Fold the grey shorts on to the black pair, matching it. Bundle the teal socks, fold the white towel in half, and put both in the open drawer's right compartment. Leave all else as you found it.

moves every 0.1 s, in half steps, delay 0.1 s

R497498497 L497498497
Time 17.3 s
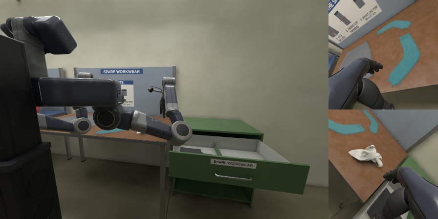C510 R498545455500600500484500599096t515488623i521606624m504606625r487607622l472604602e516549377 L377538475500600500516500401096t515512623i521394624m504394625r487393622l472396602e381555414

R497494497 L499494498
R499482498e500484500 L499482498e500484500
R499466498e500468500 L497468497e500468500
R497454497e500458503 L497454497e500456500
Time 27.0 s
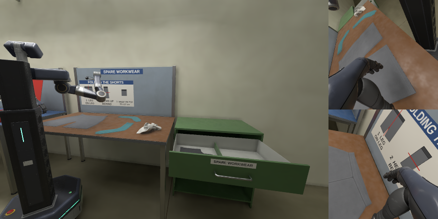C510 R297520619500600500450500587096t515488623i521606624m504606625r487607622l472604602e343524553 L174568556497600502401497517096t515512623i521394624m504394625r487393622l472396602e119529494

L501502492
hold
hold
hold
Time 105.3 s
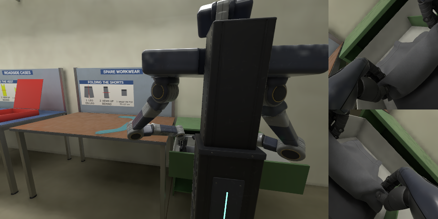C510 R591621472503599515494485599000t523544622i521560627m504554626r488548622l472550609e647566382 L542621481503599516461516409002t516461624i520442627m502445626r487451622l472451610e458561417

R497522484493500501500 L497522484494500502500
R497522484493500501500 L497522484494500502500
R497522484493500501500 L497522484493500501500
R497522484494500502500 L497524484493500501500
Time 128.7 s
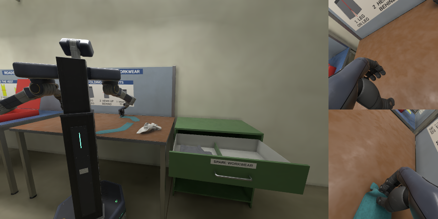C510 R360595642500600500401500513001t514535626i521552626m504551626r488547622l472550610e411534570 L264551537500600500520500402058t515490624i521417625m504417625r487417622l472414610e229534453

Rt503527489i498485494m501492496
Rt505540480i497478490m501488493
Rt506543477i498476488m501487492
hold
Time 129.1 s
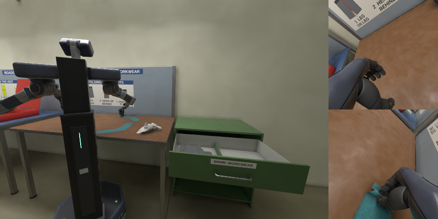C510 R360595642500600500401500513000t514536626i519551626m503550626r488547622l473549609e411534570 L264551537500600500520500402058t515490624i521417625m504417625r487417622l472414610e229534453

Rm502487493
hold
R503504495
hold
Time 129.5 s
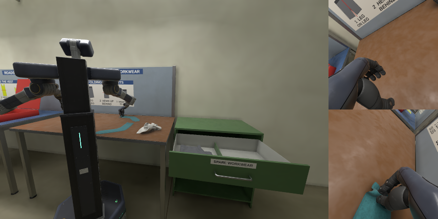C510 R360595642500600500401500514000t515536626i521551626m507551626r488547622l473549609e411534570 L264551537500600500520500402058t515490624i521417625m504417625r487417622l472414610e229534453

hold
R502506496
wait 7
R502504496
hold
hold
hold
R502506496
hold
hold
hold
Re492510499
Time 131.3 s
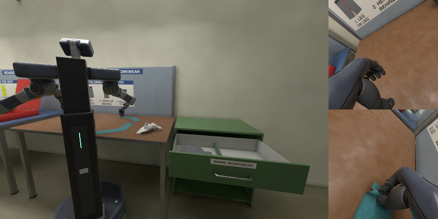C510 R360595642500600500401500514000t515536626i521551626m507551626r488547622l473549609e411534570 L264551537500600500520500402058t515490624i521417625m504417625r487417622l472414610e229534453

hold
R505502496e491514495
R511490494
R515474493500502500500
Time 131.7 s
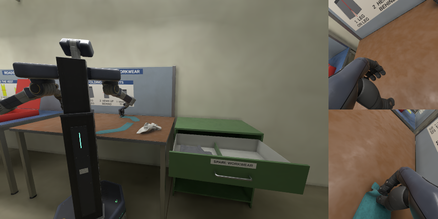C510 R360594642500600500401500514000t515537626i521551626m507551627r488547622l473549609e410536570 L264551537500600500520500402058t515490624i521417625m504417625r487417622l472414610e228534453

R522454492
R524442488500504500500
R526438487
R526440487500504500500
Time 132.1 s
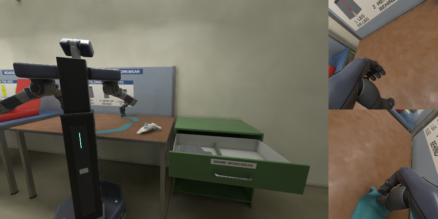C510 R364586641500600500401500516000t515537626i521551626m507551627r488547622l473549609e416536568 L264551537500600500520500402058t515490624i521417625m504417625r487417622l472414610e228534453

R523440487
R523440487498504501500
R523440487498504501500e526478497
R523440484500504500500e527476496
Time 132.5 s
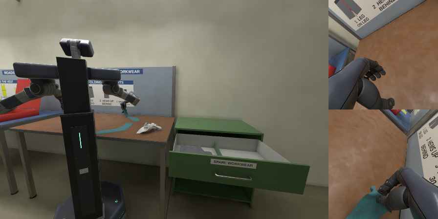C510 R370571638500600500402500519000t515537626i521551626m507551627r488547622l473549609e425532566 L264551537500600500520500402058t515490624i521417625m504417625r487417622l472414610e228534453

R523440481499508498500e526478494
R523438481500510500500
R523436481500512500500
R524436478500512500500
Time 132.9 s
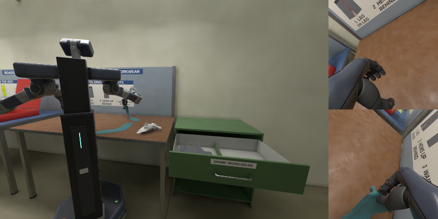C510 R375558634500600500403500525000t515537626i521551626m507551627r488547622l473549609e431528563 L264551537500600500520500402058t515490624i521417625m504417625r487417622l472414610e229534453

R525436477500510500500
R525436474500512500500
R523436474500512500500e525474490
R520438474498510501500e524470491
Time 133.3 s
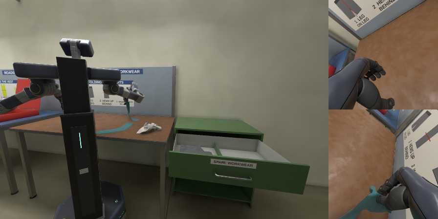C510 R381544629500600500406500534000t515537626i521551626m507551627r488547622l473549609e437524560 L264551537500600500520500402058t515490624i521417625m504417625r487417622l472414610e229534453

R516442472498510501500
R513446471500512500500e524470488
R509450472499512498500e521472488
R504454471499512498500e515478490
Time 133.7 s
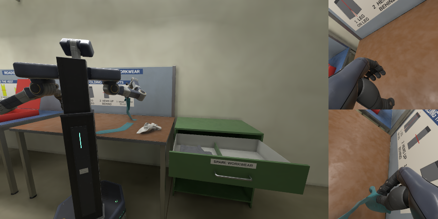C510 R384531624500600500409500542000t515537626i521551626m507551627r488547622l473549609e442518558 L264551537500600500520500402058t515490624i521417625m504417625r487417622l472414610e228534453

R499460473500514500500e512480493
R493464472500514500500
R487466472500516500500
R484466471500516500500
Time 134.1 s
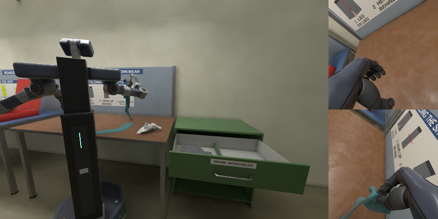C510 R383523618500600500414500551000t515537626i521551626m507551627r488547622l473549609e445514556 L264551537500600500520500402058t515490624i521417625m504417625r487417622l472414610e229534453

R479466471500516500500
R473466470500518500500
R468468470500518500500
R465468469500516500500
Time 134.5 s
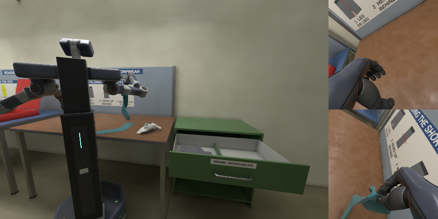C510 R378515612500600500422500562000t515537626i521551626m507551627r488547622l473549609e445510556 L264551537500600500520500402058t515490624i521417625m504417625r487417622l472414610e229534453

R459470469500516500500e495464509
R454472468498516501500
R451472468498516501500
R446472469500516500500
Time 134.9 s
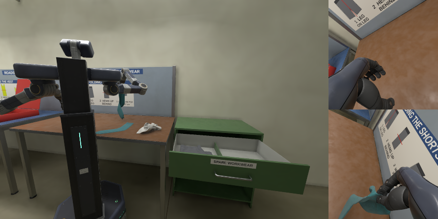C510 R370510606500600499429500571000t515537626i521551626m507551627r488547622l473549609e444504558 L264551537500600500520500402058t515490624i521417625m504417625r487417622l472414610e228535454

R442476467500516500500
R438478465500518500500
R433480465500518500500e448470537
R428480466500516500500e425488551
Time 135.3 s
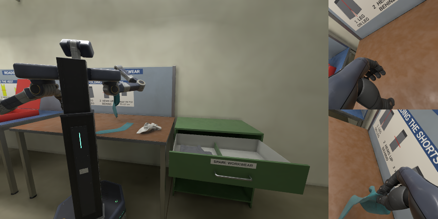C510 R357505600500600499439501579000t515537626i521551626m507551627r488547622l473549609e437495563 L264551537500600500520500402058t515490624i521417625m504417625r487417622l472414610e228534454

R425484465500516500500e414498552
R421488466500518500500e406492546
R417488464500518500500e408474533
R420490465500516500500
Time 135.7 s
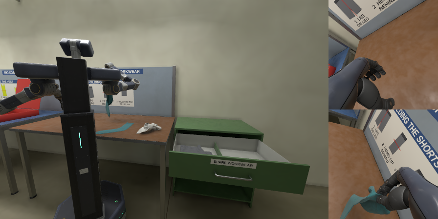C510 R338501592500600499451501587000t515537626i521550626m507551627r488547622l473549609e414491575 L264551537500600500520500402058t515490624i521417625m504417625r487417622l472414610e228534453

R436494472501512502500
R456496481501508502500
R481498490
hold
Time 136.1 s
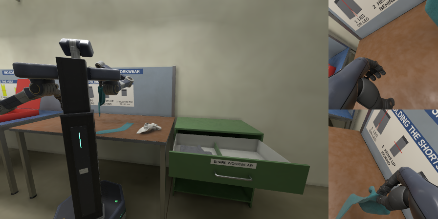C510 R325500586500600500458500591000t514537626i521550626m507551627r488547622l473549609e404486577 L264551537500600500520500402058t515490624i521417625m504417625r487417622l472414610e228534453

hold
hold
hold
R502500499
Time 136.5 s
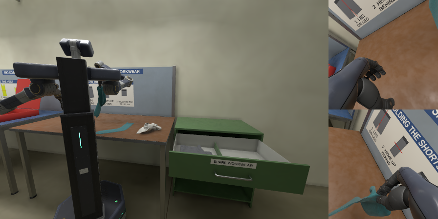C510 R325500586500600500458500591000t514537626i521550626m507551627r488547622l473549609e404486577 L264551537500600500520500402058t515490624i521417625m504417625r487417622l472414610e228534453

hold
hold
hold
hold
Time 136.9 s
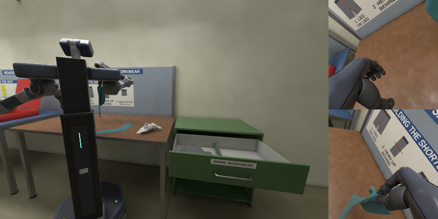C510 R325500587500600500458500591000t514537626i521550626m507551627r488547622l473549609e404486577 L264551537500600500520500402058t515490624i521417625m504417625r487417622l472414610e228534453

Re485518507
Re473534511
Re476530509
hold
